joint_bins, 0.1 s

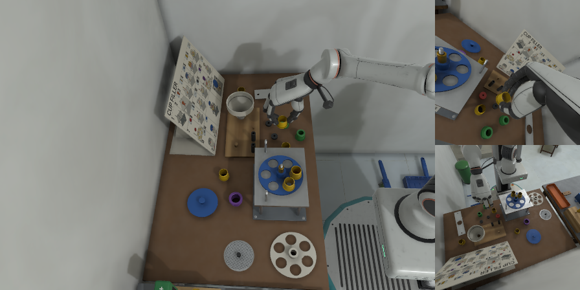R joints 44 3 111 24 48 -78, 517 -303 181, 1 -2 -100, 100 -4 1, 25, tips 21 43 177, 33 90 178, 9 89 178, -14 60 80, -31 59 72. Torso joints 376. Base. Camera 596 445 1173, 13 -53 -84, -99 -8 -10

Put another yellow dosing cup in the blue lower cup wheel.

121 118 135 123 127 141 20 128 128 128 128 128 128 128 128 128 128 128 128 128 128 128 128 128 128 128
